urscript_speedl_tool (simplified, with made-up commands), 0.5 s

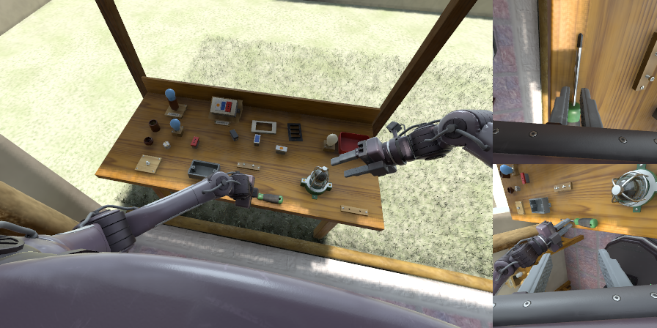R 276 565 346, -66 74 13, 73 67 -15, 62. L 12 812 375, 18 94 31, 17 -34 93, 14. Base. Head 11 57. Camera 843, 0 84 54, 100 0 0

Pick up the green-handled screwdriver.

right: speedl(in_tool([0.000, 0.001, 0.000, 0.00, 0.00, 0.00]), a=5)
right: rq_move(111)
left: speedl(in_tool([-0.001, 0.000, 0.022, 0.00, 0.00, 0.00]), a=5)
left: rq_move(255)
set_base([0.000, 0.000, 0.000])
set_head([0.00, 0.00])
